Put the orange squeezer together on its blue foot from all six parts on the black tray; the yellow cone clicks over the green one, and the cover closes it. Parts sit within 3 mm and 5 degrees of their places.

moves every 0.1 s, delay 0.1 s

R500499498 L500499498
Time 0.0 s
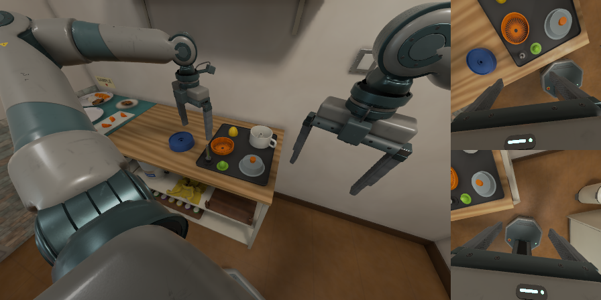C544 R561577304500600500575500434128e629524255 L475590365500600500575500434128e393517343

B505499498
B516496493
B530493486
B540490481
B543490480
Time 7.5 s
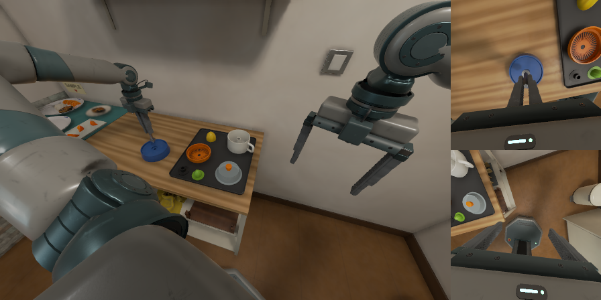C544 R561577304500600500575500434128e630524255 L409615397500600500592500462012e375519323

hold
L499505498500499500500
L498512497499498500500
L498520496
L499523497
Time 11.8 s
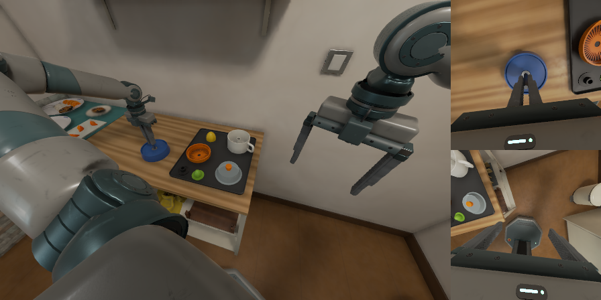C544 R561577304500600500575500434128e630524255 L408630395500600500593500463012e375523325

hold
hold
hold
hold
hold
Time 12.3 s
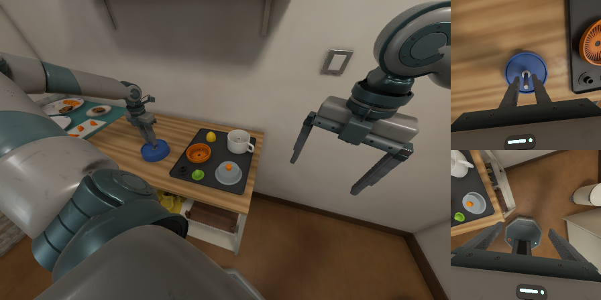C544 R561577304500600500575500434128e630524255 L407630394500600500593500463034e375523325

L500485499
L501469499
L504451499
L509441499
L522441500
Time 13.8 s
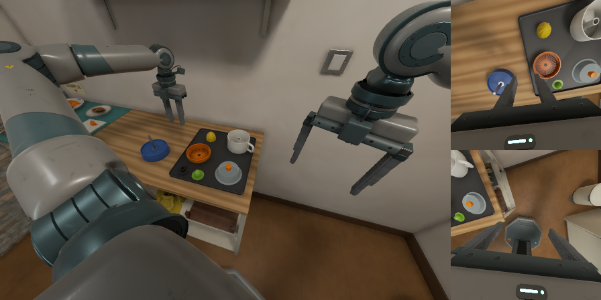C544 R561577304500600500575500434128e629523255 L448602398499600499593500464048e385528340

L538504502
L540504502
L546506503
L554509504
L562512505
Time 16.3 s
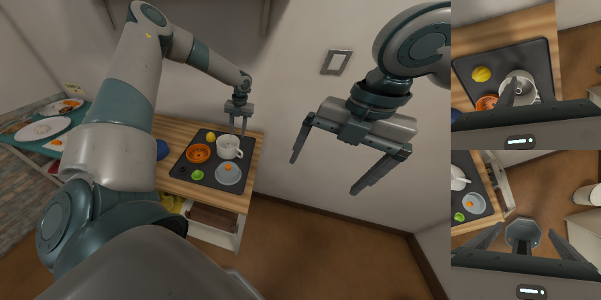C544 R561577303500600500575500434128e629523255 L517623402500600500593500464048e452514367

L467499475
L476507482
L488509490
hold
hold
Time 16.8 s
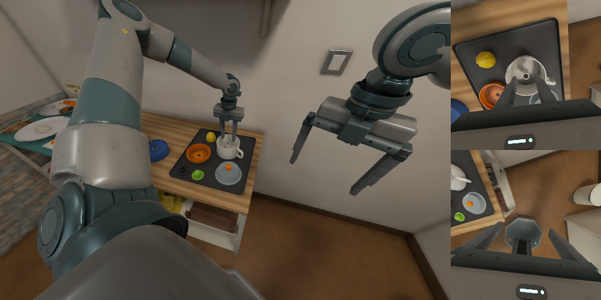C544 R561577304500600500575500434128e629523255 L506624395500600500593500464048e440512365

L499499498
hold
hold
L500507498
L500515498
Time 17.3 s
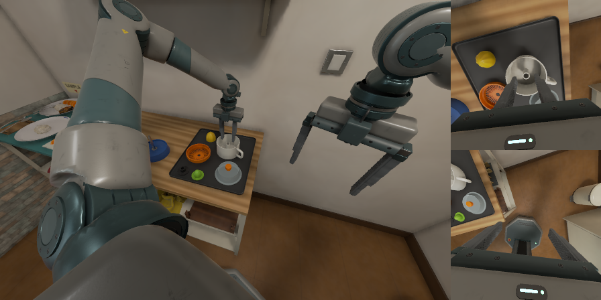C544 R561577304500600500575500434128e629523255 L506625395500600500593500464048e440512365

L500524498
L500529498
L500531499
L500531498
L500526499
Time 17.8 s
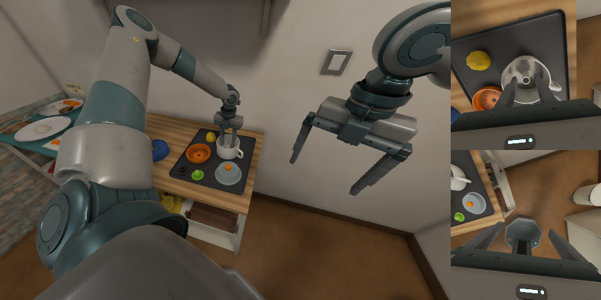C544 R561577304500600500575500434128e629523255 L506634395500600499593500464048e443516367

L500520499
L500512499
hold
hold
L500499499501500500460
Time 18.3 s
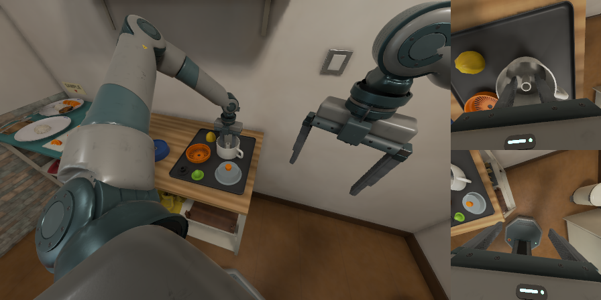C544 R561577303500600500575500434128e629523255 L506643395500600499593500464048e445520369

L500499498501500500460
L500498499500500500460
L500498499500500500490
L500498499500500500490
L500498498500500500490
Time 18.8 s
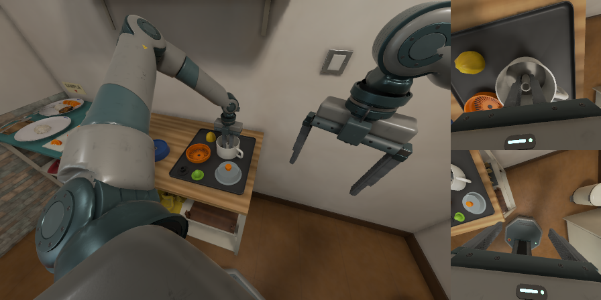C544 R561577303500600500575500434128e629523255 L506643395500600500593500464022e445520369

L500498498
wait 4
L500483499
L500467499
L500449499
L496441498
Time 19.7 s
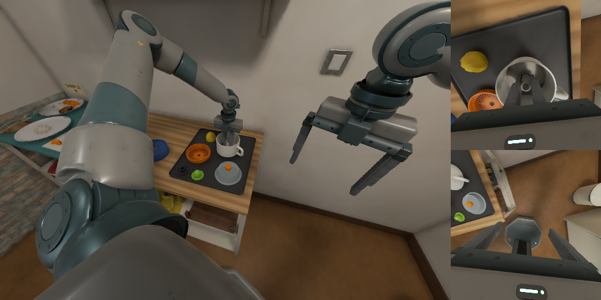C544 R561577303500600500575500434128e629523255 L506637395500600500593500464022e444518368

L483443498
L467450498
L449461498
L438470499
L430478498
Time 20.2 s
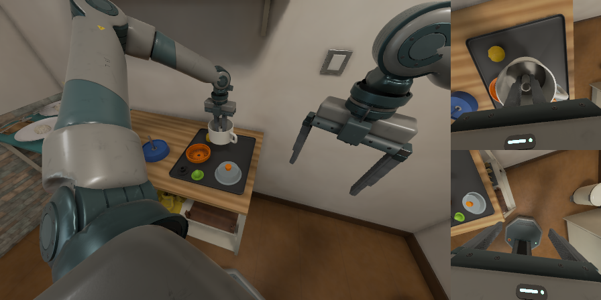C544 R561577304500600500575500434128e629523255 L495616395501600500593499464022e429510361

L429483498
L432487498
L437490498e443535476
L443492497e449541478
L449494498e460534480
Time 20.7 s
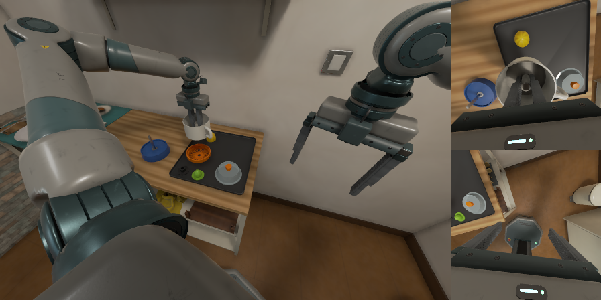C544 R561577304500600500575500434128e629524255 L467610395501600500593499464022e400520350

L454495498e472514480
L456496498e482489478
L449496497e485470472
L439495497e484466467
L430496498e482470464
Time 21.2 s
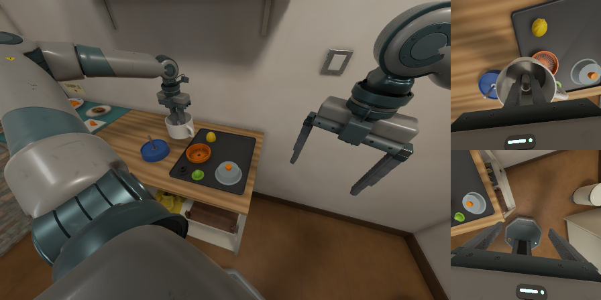C544 R561577304500600500575500434128e629524255 L448609394501600500593499463022e386524340

L426498498
L426501498
L428503498
L438506498
L451509498
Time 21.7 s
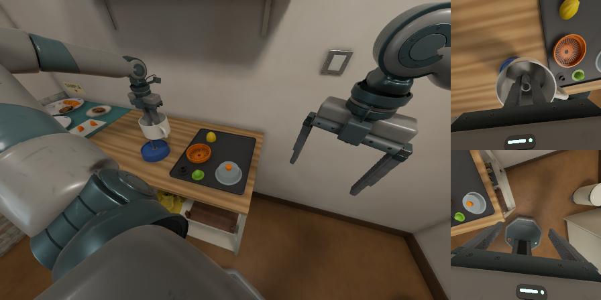C544 R561577304500600500575500434128e630524255 L418610394501600500593499463022e379514325

L470508498
hold
hold
hold
hold
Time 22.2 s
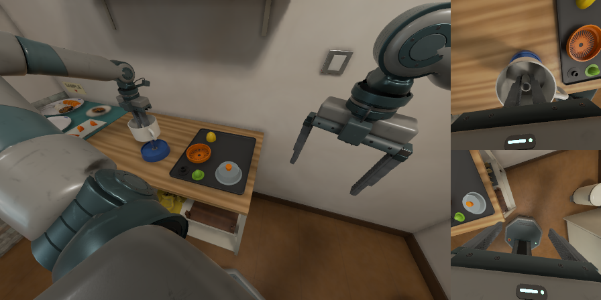C544 R561577304500600500575500434128e630524255 L408612394500600499593500464022e377514321

hold
L500503499
L500508499
L500512499
L500514499
L500519499
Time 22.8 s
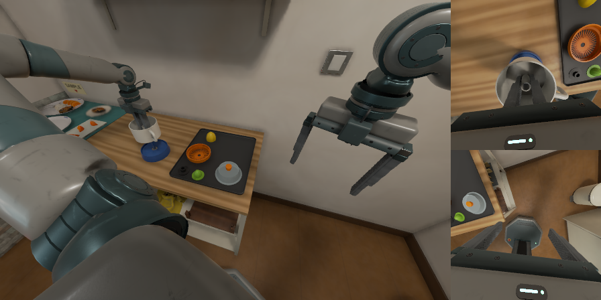C544 R561577304500600500575500434128e630524255 L408615394500600500593500464022e377515322

L500526498
L500535498
L500540498
L501536499
L500529499
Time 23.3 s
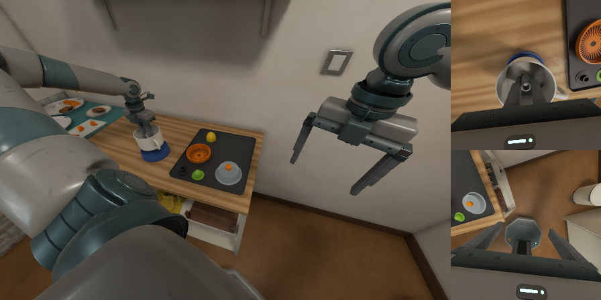C544 R561577304500600500575500434128e630524255 L408629394500600499593500464022e377520325

L500520499
L500514498
L500508499
hold
hold
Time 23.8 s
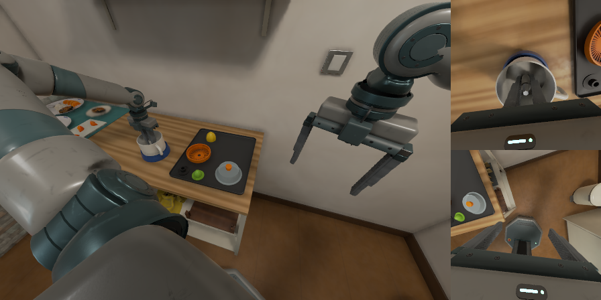C544 R561577304500600500575500434128e630524255 L408636394500600500593500464022e377524328

L500500498500500500518
hold
hold
hold
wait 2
L500484499
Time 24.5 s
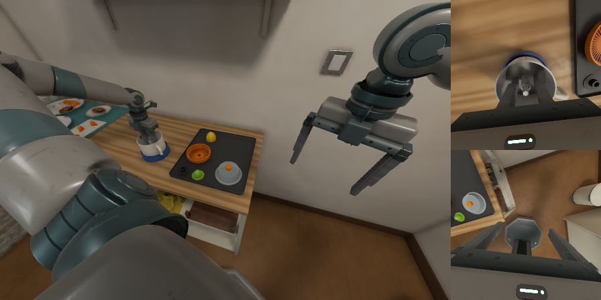C544 R561577304500600500575500434128e630524255 L408637394500600500593500464040e377524328

L500468499
L500448499
L503438498
L514437496
L529445494
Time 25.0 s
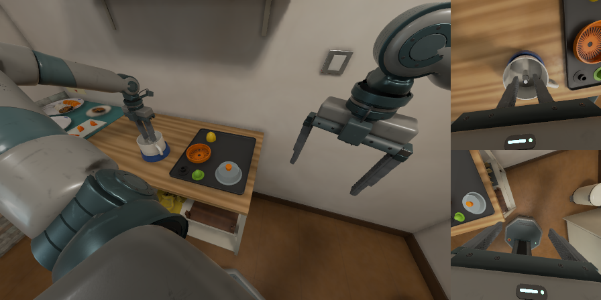C544 R561577304500600500575500434128e630524255 L408621394500600500593500464040e376518324

L546462491e509488505
L559478489500500500486
L566493488
L569503487
L569511487
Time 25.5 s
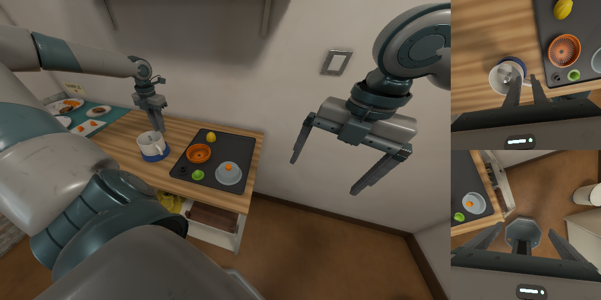C544 R561577304500600500575500434128e630524255 L429609391499600500593501464026e380513325

L567515487
L559517488e515533535
L550517490e513539532
L543516491e512543529
L539515492
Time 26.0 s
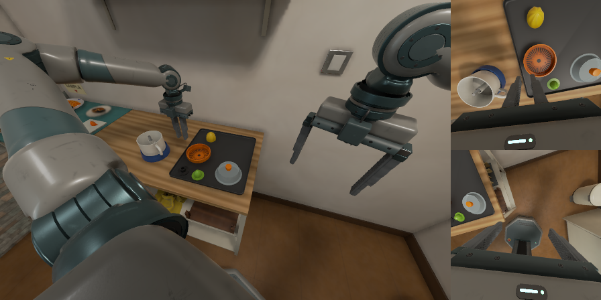C544 R561577304500600500575500434128e629524255 L454615386499600500593501464026e386524339

L535515493e518517523
L532515493e527489521
L532516494e538469521
L538522492e552457524
L543530492e563463529
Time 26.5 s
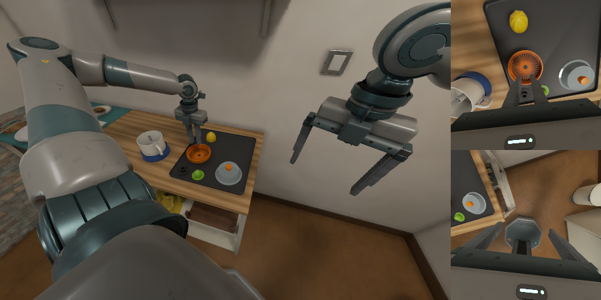C544 R561577304500600500575500434128e630524255 L468622384499600500593501464026e395528349

L541535491e555483529
L531535493e540501524
L518526495e523510516
hold
hold
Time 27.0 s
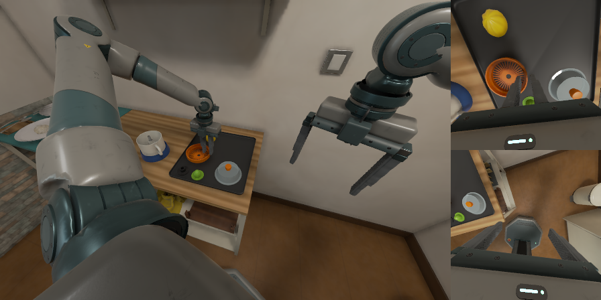C544 R561577304500600500575500434128e629523255 L481635381499600500593501464026e414520359

hold
hold
hold
L500499499
hold
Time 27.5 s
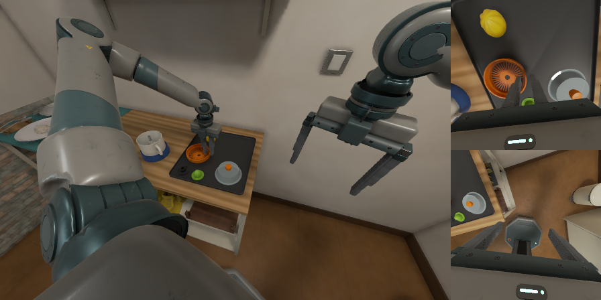C544 R561577304500600500575500434128e629523255 L482636382500600500593500464026e414520359

L500503499
L499509499
L499514500
L499516499
L500512499
hold
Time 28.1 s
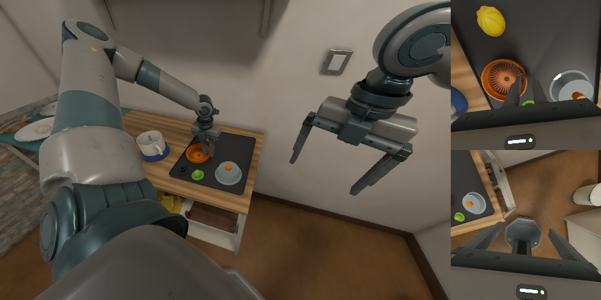C544 R561577304500600500575500434128e629523255 L481640382500600500593500464026e416522361

hold
L500499499500500500474
hold
hold
hold
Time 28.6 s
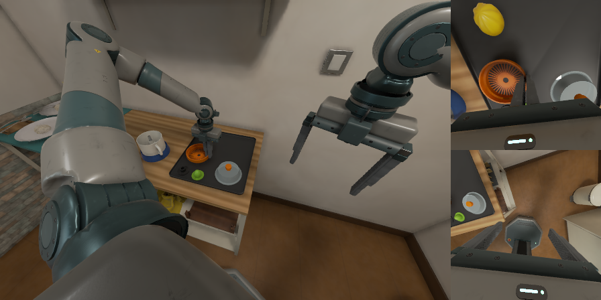C544 R561577304500600500575500434128e629523255 L481642382500600500593500464004e417523361

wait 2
L500484499
L500469499
L497450499
L491440499
L478439501
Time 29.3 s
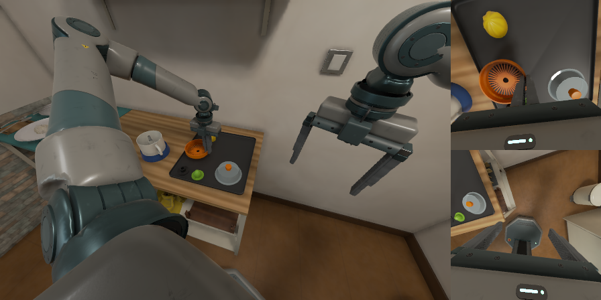C544 R561577303500600500575500434128e629523255 L481632382500600500593499464004e413520358

L466444503e454508473
L458458503e450523474
L456470503e457523476
L456479503e469506476
L452483504e479480471
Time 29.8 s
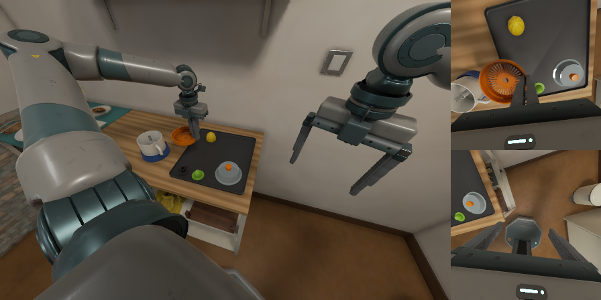C544 R561577304500600500575500434128e629524255 L469614383501600500593499464004e394524347

L445484505e482469467
L437486506e481468463
L432490506e479476463
L430497506e481482466
L430502507
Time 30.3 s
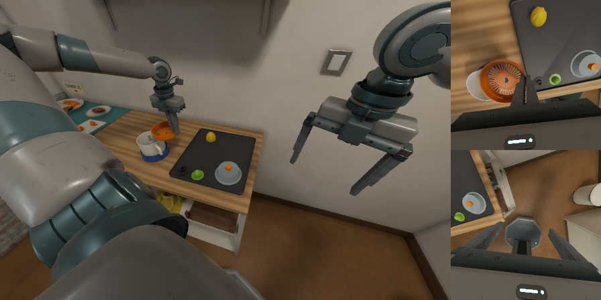C544 R561577304500600500575500434128e629524255 L446608386501600500593499463004e384515333

L439508505
L453512504
L470512502
hold
hold
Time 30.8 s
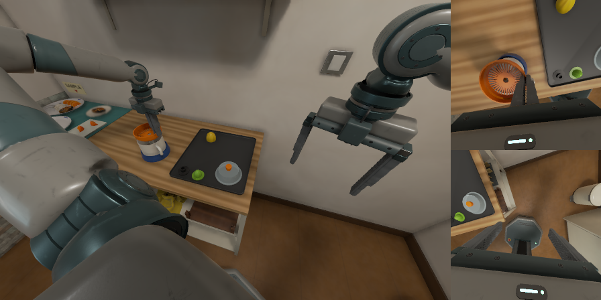C544 R561577304500600500575500434128e630524255 L423612389501600499593499464004e379512323

L499499498
hold
hold
L500502499
L501506499
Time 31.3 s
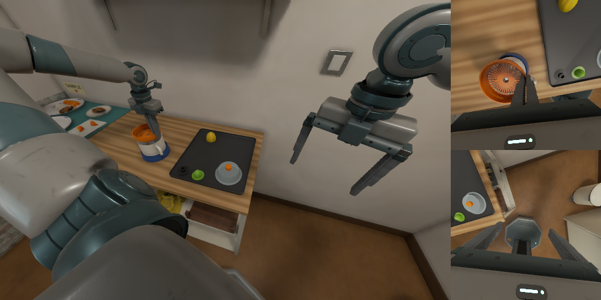C544 R561577304500600500575500434128e630524255 L422613389500600500593500464004e379512323

L501509499
L500510499
L500510499
L500510498
L500510498
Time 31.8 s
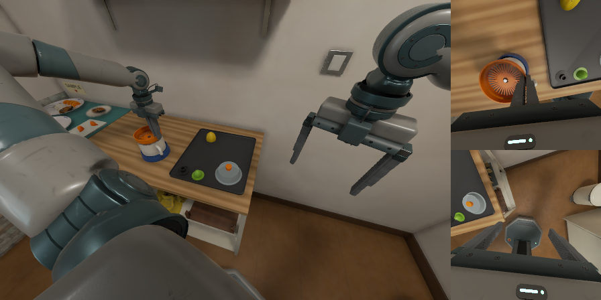C544 R561577304500600500575500434128e630524255 L422617389500600500593500464004e379514324

L500510498
L500507499
L500503499
hold
hold
L500500499500500500514
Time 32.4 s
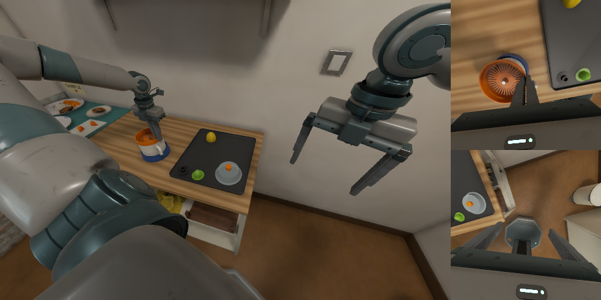C544 R561577304500600500575500434128e630524255 L422620389500600500593500464004e379515326

hold
hold
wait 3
L500489498
L502480497
L509476492
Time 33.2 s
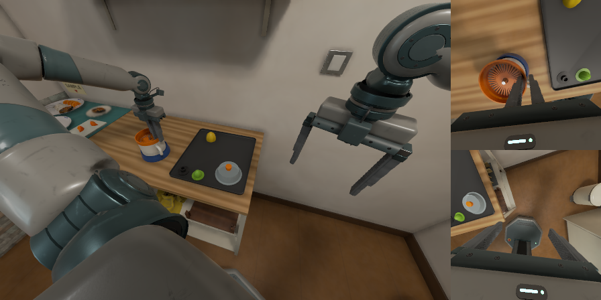C544 R561577304500600500575500434128e630524255 L422620389500600499593500464018e379515325

L519481485
L532492476
L543502469500500500536
L549510465
L551514463
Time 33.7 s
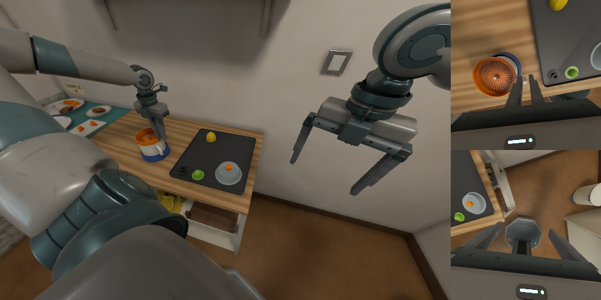C544 R561577304500600500575500434128e630524255 L431614383500600500593500464023e380512324

L551517462
L551519462
L550521463
L549523464
L546524467e511554535
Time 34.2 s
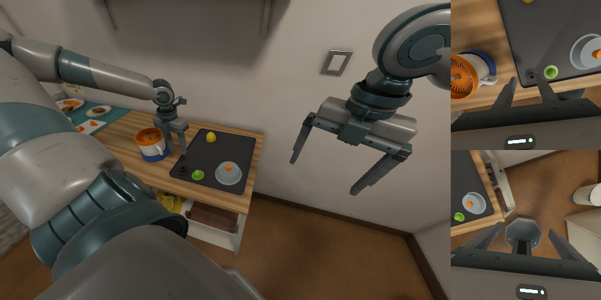C544 R561577304500600500575500434128e629524255 L452621368499600500593501464054e383518333

L543524469e507573533
L534522475500501499500e506587526
L523519482500500499500e499593515
Re499502502 L513516488e499590505
L508511492e502569501
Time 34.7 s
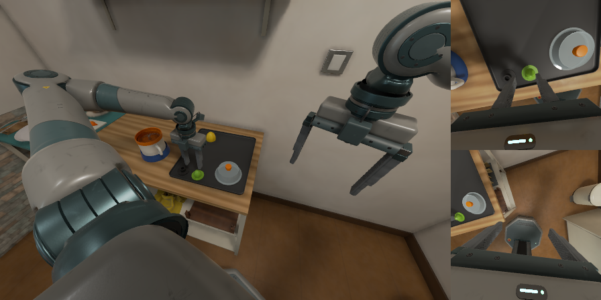C544 R561577304500600500575500434128e629523255 L468631356499600500593500463054e386547346

L506506495e503542501
Le503521501
hold
hold
hold
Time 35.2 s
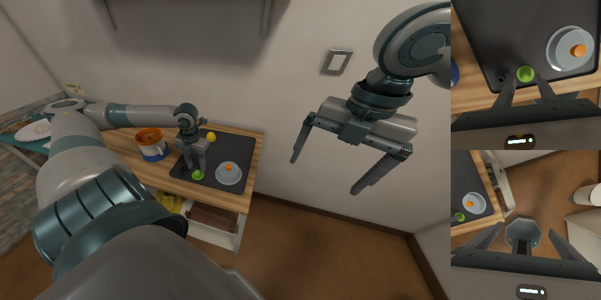C544 R561577304500600500575500434128e629524255 L471634355500600500593500464054e386565346

L499505499
L499512500
L499519499
L499522499
L499521499
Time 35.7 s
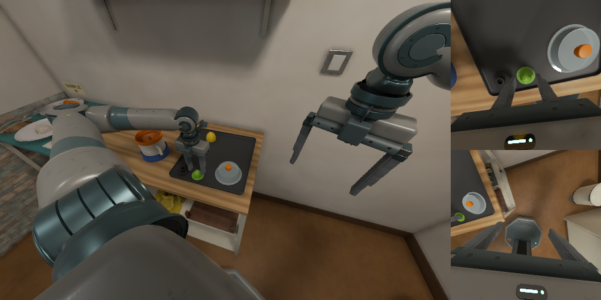C544 R561577304500600500575500434128e629524255 L470639355500600500593500464054e386566346

L500517499
L500511499
L500505498
hold
L500499499500500500460
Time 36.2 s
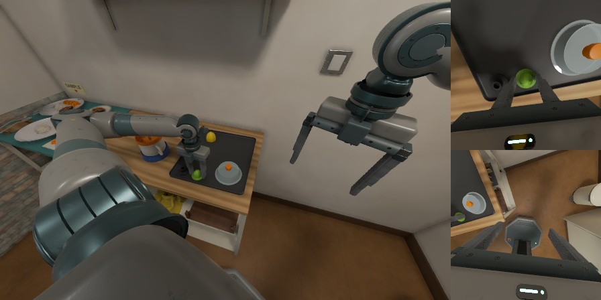C544 R561577304500600500575500434128e629524255 L470645355500600500593500464054e386570345

L500498499500500500460
L500499499500500500461
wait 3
L499484499
L498470500
L494460503501499500500
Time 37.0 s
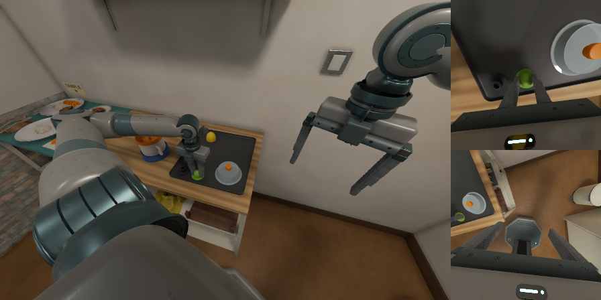C544 R561577304500600500575500434128e629524255 L470644355500600499593500464034e386570345

L489460505500498500500e497418499
L485461508500496500500e498406493
L477460514500495500500e498401482
L466458520500492499500e495409468
L456459527500490499500e490420459
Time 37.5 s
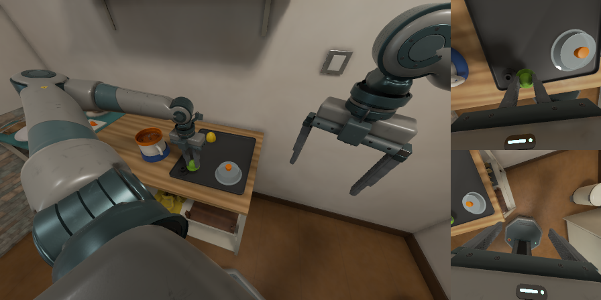C544 R561577304500600500575500434128e629524255 L466629358499600500594500467034e385539344

L449463530500489499500
L445469532500488500500
L444474533500488501500
L443478534500488501500
L442482535501488501500
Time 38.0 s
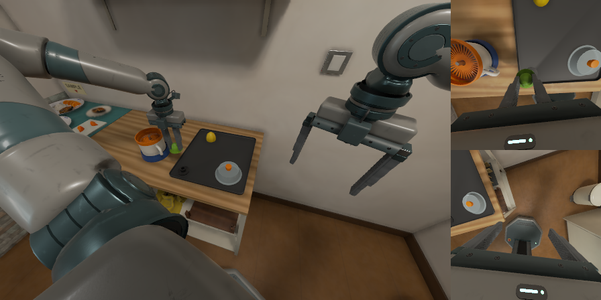C544 R561577304500600500575500434128e630524256 L446614371501600499598499482034e381513327

L441487535501488501500
L441491536501487501500
L441497535500487501500
L443504535500488501500
L452512528500490501500
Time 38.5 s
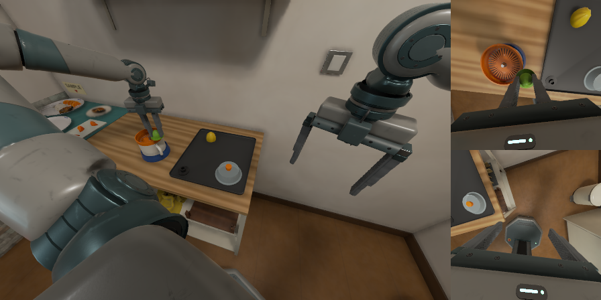C544 R561577304500600500575500434128e630524256 L422610386501600499600499500034e378510320

L465518520501493502500
L480517510501496502500
L491510504
hold
hold
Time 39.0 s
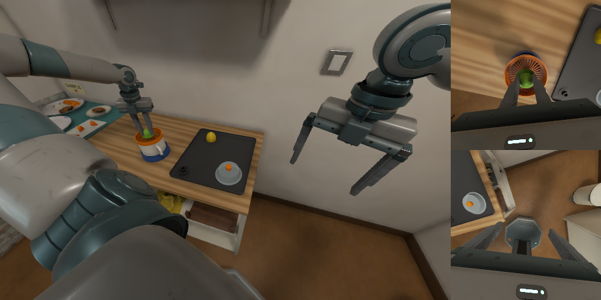C544 R561577304500600500575500434128e630524255 L408616394500600499600500509034e377514322

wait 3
L501500499
L501501499500500499500
L501503499
L501504499
L501504498
